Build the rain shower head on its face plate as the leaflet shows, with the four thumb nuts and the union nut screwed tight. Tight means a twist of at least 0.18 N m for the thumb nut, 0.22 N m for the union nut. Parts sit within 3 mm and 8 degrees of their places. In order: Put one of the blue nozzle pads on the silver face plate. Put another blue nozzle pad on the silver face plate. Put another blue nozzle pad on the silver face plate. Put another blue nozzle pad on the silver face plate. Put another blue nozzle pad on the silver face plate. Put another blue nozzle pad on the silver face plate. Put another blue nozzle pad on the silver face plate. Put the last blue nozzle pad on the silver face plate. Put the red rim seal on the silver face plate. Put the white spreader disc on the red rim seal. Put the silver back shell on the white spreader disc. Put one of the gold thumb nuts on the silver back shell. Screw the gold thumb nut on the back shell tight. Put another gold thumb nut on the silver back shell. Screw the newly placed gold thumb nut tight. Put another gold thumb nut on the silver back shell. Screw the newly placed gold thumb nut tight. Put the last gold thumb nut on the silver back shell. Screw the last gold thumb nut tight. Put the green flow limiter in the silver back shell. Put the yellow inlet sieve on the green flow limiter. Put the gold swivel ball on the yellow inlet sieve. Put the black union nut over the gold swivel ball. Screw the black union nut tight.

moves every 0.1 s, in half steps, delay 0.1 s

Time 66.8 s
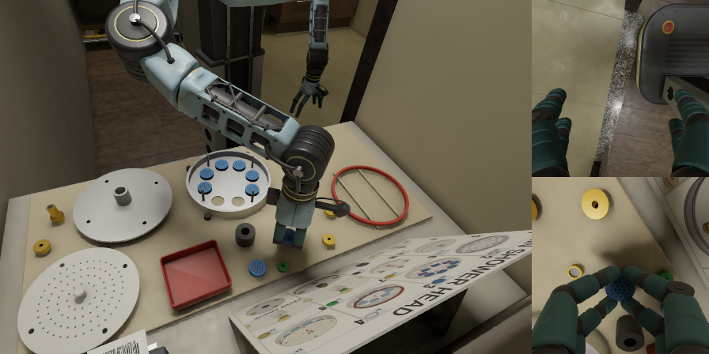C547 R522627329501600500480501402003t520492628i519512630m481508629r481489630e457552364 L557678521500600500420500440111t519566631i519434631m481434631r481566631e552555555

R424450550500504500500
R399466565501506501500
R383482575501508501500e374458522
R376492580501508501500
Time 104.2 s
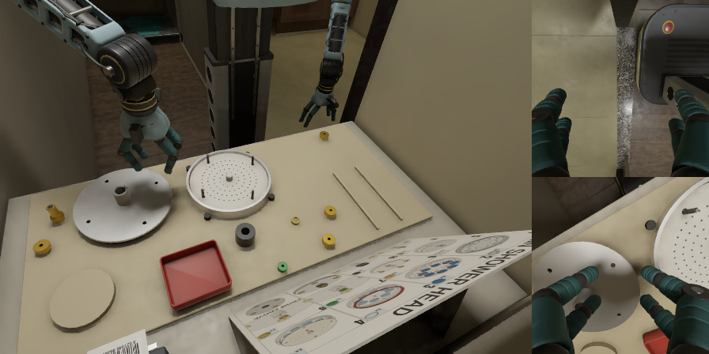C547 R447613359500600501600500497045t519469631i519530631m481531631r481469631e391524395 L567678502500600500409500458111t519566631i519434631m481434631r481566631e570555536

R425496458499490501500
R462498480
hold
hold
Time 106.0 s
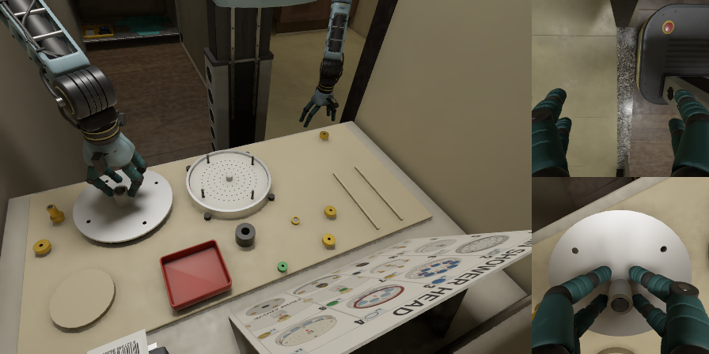C547 R434623352500600500600500503017t519483631i519517631m481521632r481479632e391524396 L567678502500600500409500458111t519566631i519434631m481434631r481566631e570555536

Rt500515493i500476487m500470485r500530485
Rt500510495i500484491r500530485
Rt500506497i500491495
hold
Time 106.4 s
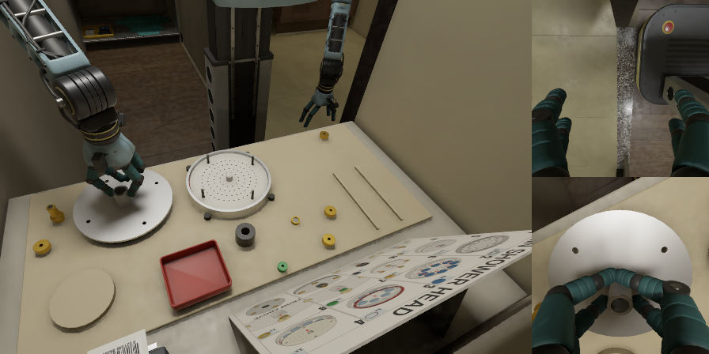C547 R434623352500600500600500503000t519491626i519502624m481519631r481480631e391524396 L567678502500600500409500458111t519566631i519434631m481434631r481566631e570555536

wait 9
R501488501
R501474501
R500464500
R503460503
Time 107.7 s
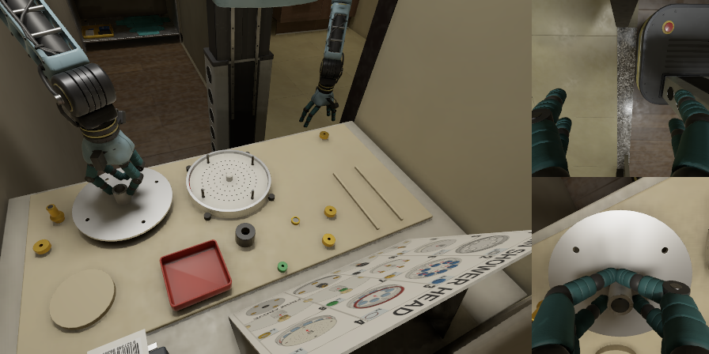C547 R434621352500600500600500503000t519491626i519502624m481519631r481480631e390523397 L567678502500600500409500458111t519566631i519434631m481434631r481566631e570555536

R526452510
R551446518
R585458530500498500500
R609476540
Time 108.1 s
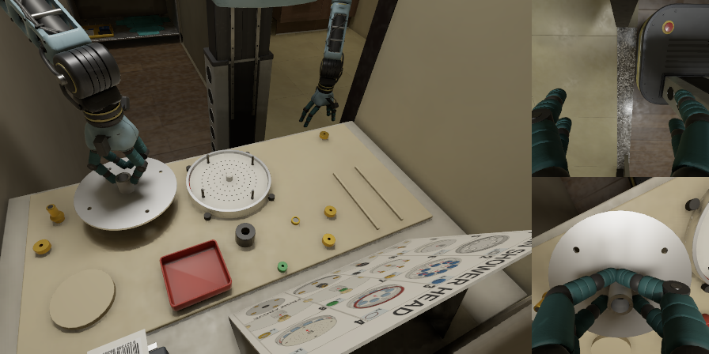C547 R439613353500600500600500503000t519491626i519502624m481519631r481480631e389521398 L567678502500600500409500458111t519566631i519434631m481434631r481566631e570555536

R627492546
R636496552
R641498553e559548427
R638498553e576548423
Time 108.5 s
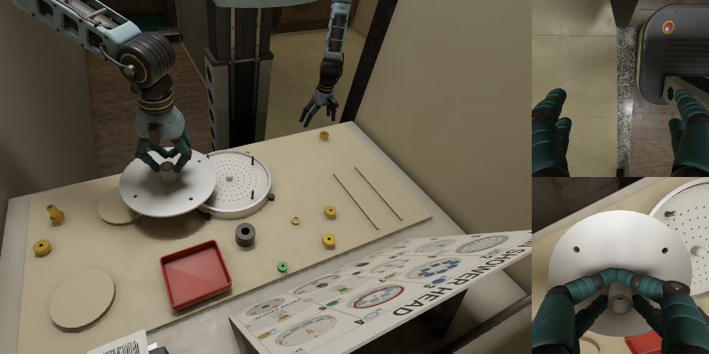C547 R461611361499600500600501503000t519491626i519502624m481519631r481480631e394527390 L567678502500600500409500458111t519566631i519434631m481434631r481566631e570555536

R629498548499498499500
R613498544
R587500535
R561504525
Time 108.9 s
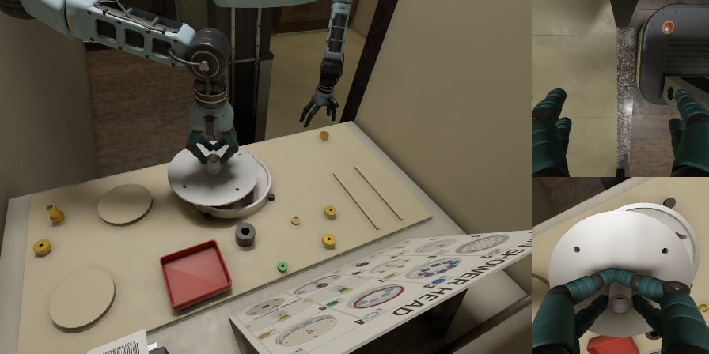C547 R483612369499600500600501504000t519491626i519502624m481519631r481480631e408536378 L568678502500600500409500458111t519566631i519434631m481434631r481566631e570555536

R533504514
hold
hold
hold
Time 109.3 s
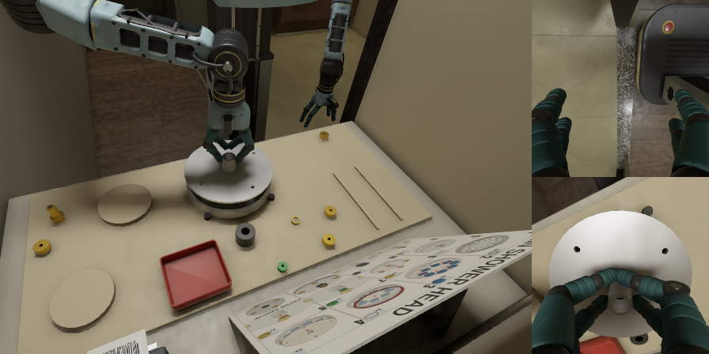C547 R489613371500600500600500504000t519491626i519502624m481519631r481480631e415540374 L567678502500600500409500458111t519566631i519434631m481434631r481566631e570555536

hold
hold
R499500501501496501500
R497504503504494501500
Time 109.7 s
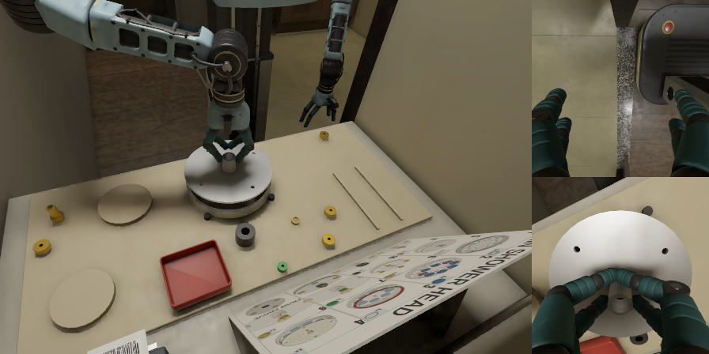C547 R489613371500600500600500504000t519491626i519502624m481519631r481480631e414539374 L567678502500600500409500458111t519566631i519434631m481434631r481566631e570555536

R499508501
R499508501
R499508501
R500508503
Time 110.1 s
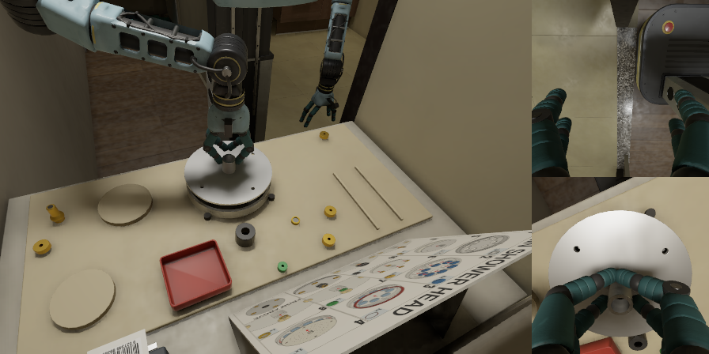C547 R488614372499600502600500507000t519491626i519502624m481519631r481480631e415540374 L567678502500600500409500458111t519566631i519434631m481434631r481566631e570555536

R500510503
R501510501
hold
hold
